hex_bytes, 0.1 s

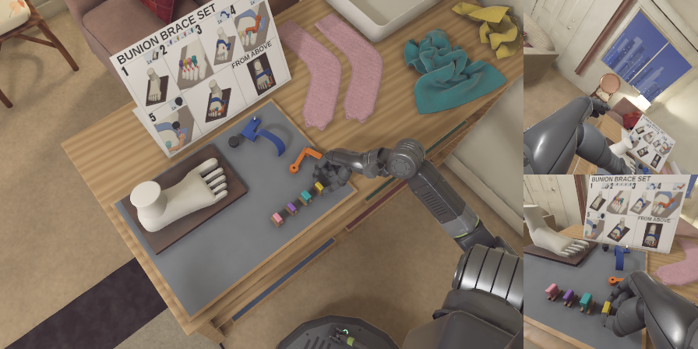R 150 977 415, -45 82 -36, -63 0 78, 9, tips 15 29 124, 15 63 125, 6 44 74, -10 40 66, -22 39 60. L -303 641 -35, 38 21 90, 92 -1 -38, 96, tips 15 12 123, 21 -106 124, 4 -106 125, -13 -107 122, -28 -104 102. Base. Camera 1019, 0 91 41, 100 0 0

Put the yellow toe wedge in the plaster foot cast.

800800800800800800FFF8078277F38077E27F1800800800800800800800800800800800800800800800000800800800800800800800800800800800800800800800800800800
